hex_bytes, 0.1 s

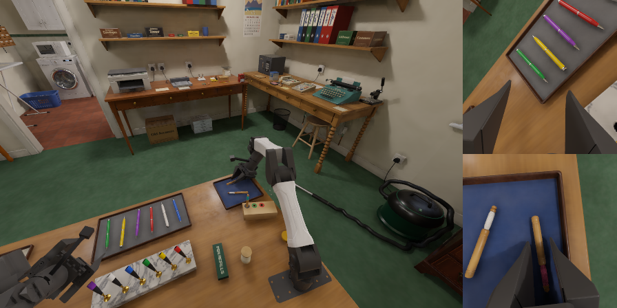R 13 639 643, -52 83 -20, -50 -11 86, 27. L -425 544 256, -17 69 71, 73 57 -38, 75. Camera 661, 0 59 81, 100 0 0

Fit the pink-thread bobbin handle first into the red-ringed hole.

800800800809803809A41800800800800800800000
